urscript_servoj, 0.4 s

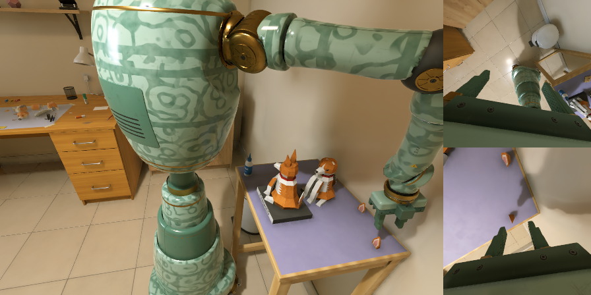R joints 30 95 -91 87 86 -21 -21, 187 -661 103, 13 -18 -97, 51 -83 22, 46. L joints 65 41 -50 103 136 -151 113, 454 242 365, 0 0 -100, 0 -100 0, 110. Torso joints 480. Base. Camera -434 -483 606, 70 48 -53, 58 -81 3
servoj([0.5196, 1.6545, -1.5933, 1.5166, 1.5048, -0.3727, -0.3690]) # right
rq_move(149) # right
servoj([1.1381, 0.7210, -0.8800, 1.7902, 2.3764, -2.6321, 1.9775]) # left
rq_move(0) # left
set_torso([0.480])
set_base([0.000, 0.000, 0.0000])

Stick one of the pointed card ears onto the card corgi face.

servoj([0.4940, 1.6331, -1.5687, 1.5049, 1.4497, -0.3935, -0.8516]) # right
set_base([0.000, 0.000, 0.0003])
